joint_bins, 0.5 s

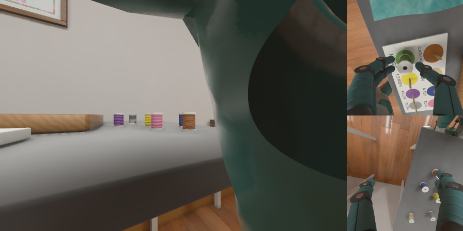R joints -63 88 136 117 -53 115 122, 280 -423 167, 0 0 -100, 0 100 0, 126, tips 0 -75 146, 12 74 147, -12 74 147. L joints 128 96 -64 129 -64 99 35, 397 256 59, 0 0 -100, 86 -51 0, 43, tips 0 31 145, 12 -30 146, -12 -30 147. Torso joints 239. Base. Head -43 0. Camera 150 -61 37, 74 -68 0, -68 -74 0

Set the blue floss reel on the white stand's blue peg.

128 128 128 128 128 128 128 255 128 128 128 128 128 128 128 128 128 155 126 126 98 141 156 110 88 128 128 128 128 128 128 128 128 128 128 128 128 128 128 128
